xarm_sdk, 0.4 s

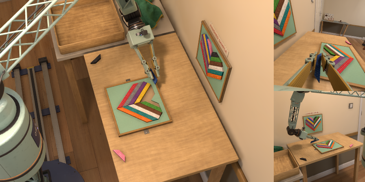R 737 216 888, 7 -86 -51, -100 -7 -1, 19. Camera 363 -850 2343, 15 56 -82, 95 -30 -3
arm.set_servo_cartesian([736.9, 216.1, 888.0, -178.8, -59.4, -87.0])
arm.set_gripper_position(94)

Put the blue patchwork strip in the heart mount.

arm.set_servo_cartesian([693.8, 166.0, 879.7, -179.4, -61.1, -118.0])
arm.set_gripper_position(0)
